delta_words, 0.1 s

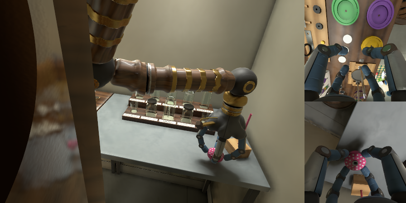R 272 440 462, 0 100 1, 44 -1 90, 53, tips 0 -36 179, 36 0 178, 0 37 179, -37 0 179. L -496 326 710, 0 100 0, 65 0 -76, 59, tips 0 39 179, 40 0 179, 0 -39 179, -39 0 179. Base. Camera 493, 3 47 88, 100 -7 0

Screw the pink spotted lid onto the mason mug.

R left 25 up 28 away 44 tipaway 1 ccw 9 close 15t500506498i492501497m500491497r510500496 L right 0t500500500i500500500m500500500r500500500 B500500500
